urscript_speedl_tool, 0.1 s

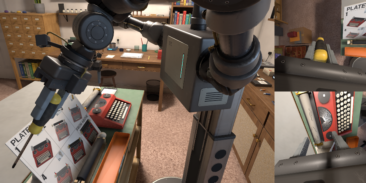R -254 430 1022, 0 100 0, 99 0 -16, 70. L -200 226 351, -52 82 -26, 33 47 82, 29. Base. Camera 1472, 1 44 90, 100 -2 0

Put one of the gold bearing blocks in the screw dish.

speedl(in_tool([-0.154, -0.014, 0.046, 0.00, 0.00, 0.00]), a=5) # right
rq_move(94) # right
speedl(in_tool([0.000, 0.000, 0.000, 0.00, 0.00, 0.00]), a=5) # left
rq_move(255) # left
set_base([0.000, 0.000, 0.00])
